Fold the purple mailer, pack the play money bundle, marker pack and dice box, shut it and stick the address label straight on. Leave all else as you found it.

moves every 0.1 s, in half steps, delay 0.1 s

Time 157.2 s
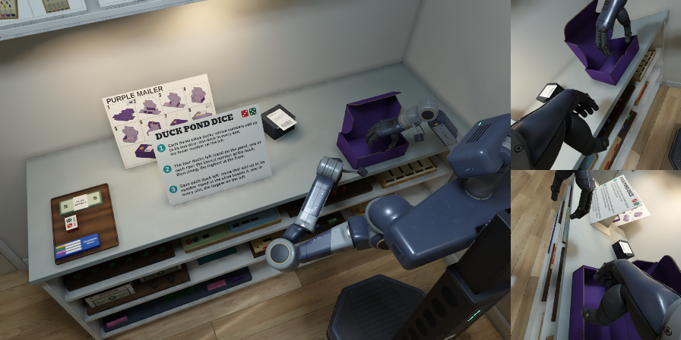C551 R615790517501599510401500513060t515509624i521584625m504584625r487585621l473587609e695791495 L566792476511599501481503402056t515488624i521418625m504418625r488418622l472415609e514773390

hold
B500502500
B500506499
L499500498 B500511499
R498498496 B500517499
B500522498
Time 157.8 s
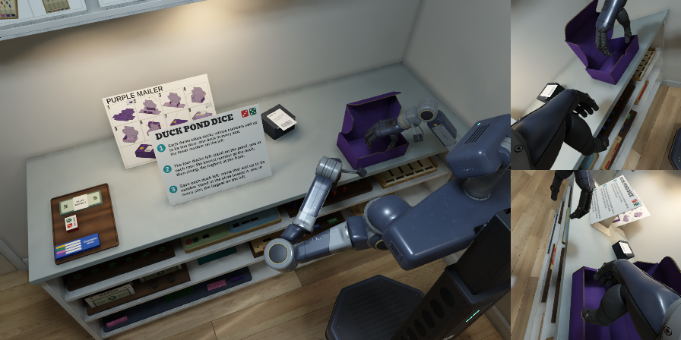C551 R613790516501599510401499513060t515509624i521584625m504584625r487585621l473587609e693791494 L565792475511599501481503402056t515488624i521418625m504418625r488418622l472415609e512773390

B500527497
B501532497
B501537497
B500541496
B500545496
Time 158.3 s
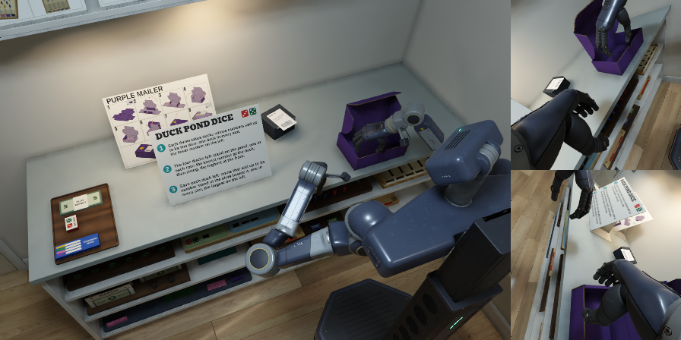C551 R601790512501599510401499514060t515509624i521584625m504584625r487585621l473587609e679791488 L552792471511599501480503402056t515488624i521418625m504418625r488418622l472415609e497773386

B501549496
B501553495
B501556494
B501560494
B500563495
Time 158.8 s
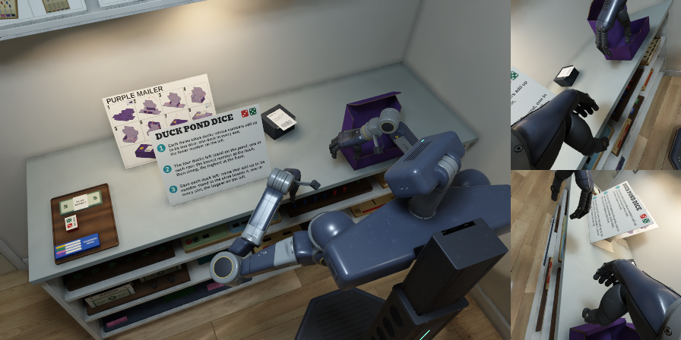C551 R578790503501599510401500516060t515509624i521584625m504584625r487585621l473587609e654791478 L528792464511599501478503402056t515488624i521418625m504418625r488418622l472415609e471773379

B500565494
B501567494
B501569494
B501570493
B501571493
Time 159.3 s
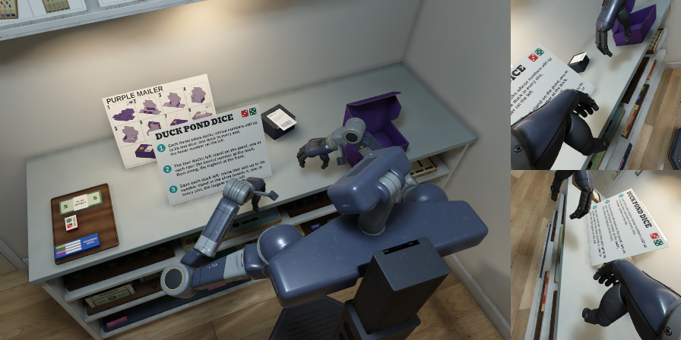C551 R544790492501599510402500518060t515509624i521584625m504584625r487585621l473587609e622791466 L493792453511599501476503403056t515488624i521418625m504418625r488418622l472415609e437773371

B501572493
B501572494
B501572494
B501572493
B501571493
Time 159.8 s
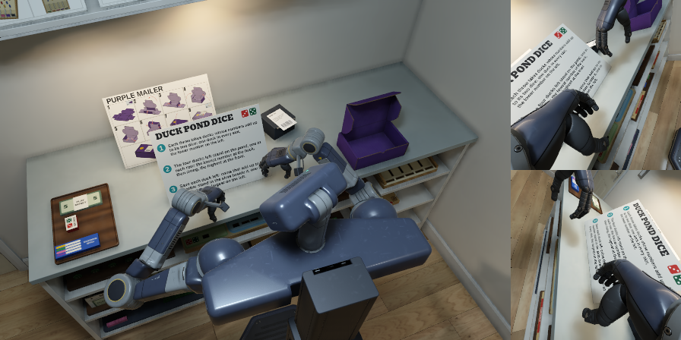C551 R512790482502599510402500521060t515509624i521584625m504584625r487585621l473587609e587791453 L461792445511599500474503404056t515488624i521418625m504418625r488418622l472415609e399773363

B501569494
B501567494
B501565494
B501562494
B501559494
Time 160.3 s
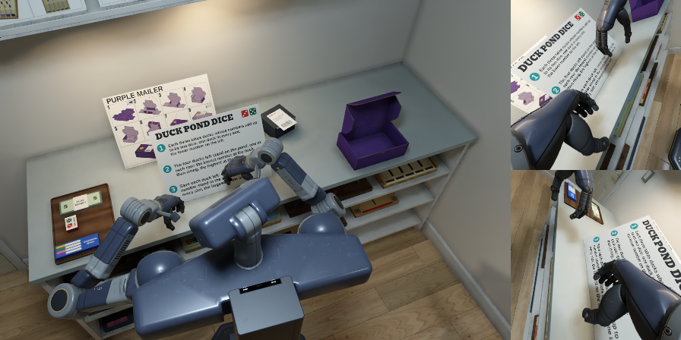C551 R475790471502599510403500523060t515509624i521584625m504584625r487585621l473587609e553791442 L423793436511599500471503404056t515488624i521418625m504418625r488418622l472415609e363774356

B500556495
B500553495
B500549495
B501545496
B501541497
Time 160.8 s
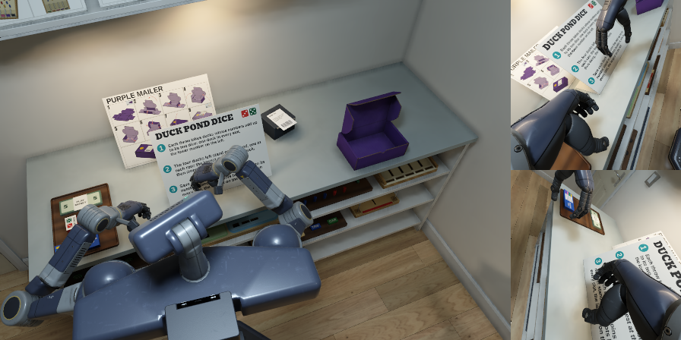C551 R448790464502599510403500525060t515509624i521584625m504584625r487585621l473587609e525791433 L395792430511599500469504405056t515488624i521418625m504418625r488418622l472415609e333773351

B500537497
B500532497
B500527497
R504498498500500500500 B500521498
B500516498
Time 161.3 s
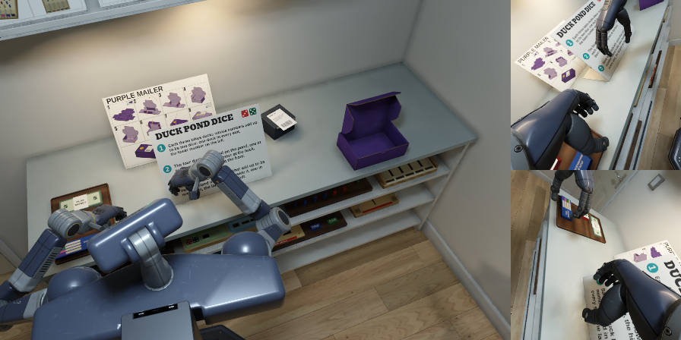C551 R431790460503599510404500526060t515509624i521584625m504584625r487585621l473587609e508791428 L377793426511599500468504405056t515488624i521418625m504418625r488418622l472415609e315773348

B501511499
B500506499
hold
hold
hold
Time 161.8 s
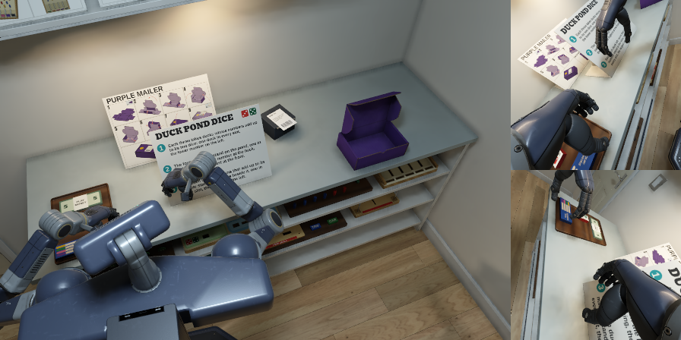C551 R426790459503599510404500527060t515509624i521584625m504584625r487585621l473587609e503791427 L373793426511599500467503406056t515488624i521418625m504418625r488418622l472415609e310773348

hold
hold
R519474497511504519500 L470506512500516500500
R538448498521510539500 L440512524500530500500
R546440497525512546500 L429514528500536500500
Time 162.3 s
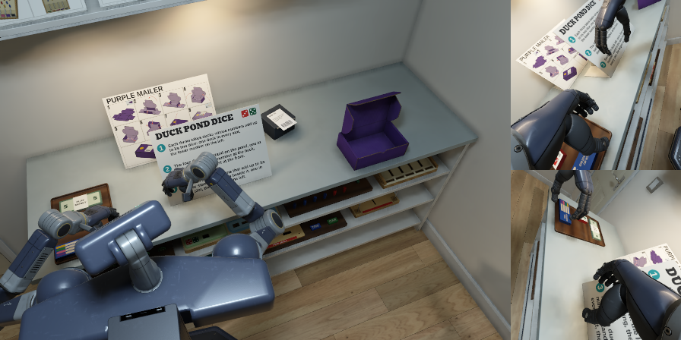C551 R428788459497599513404494528060t515509624i521584625m504584625r487585621l473587609e504792425 L370793427511599499463503407056t515488624i521418625m504418625r488418622l472415609e310774347

R544442496525512546500 L430514530501536502500
R542442497523512547500 L429516532503536501500
R540444498523510547500 L428518531502536499500
R540444498525510546500 L430516530500536500500e497486536
R540444498525512546500 L430514530501536502500e496478546
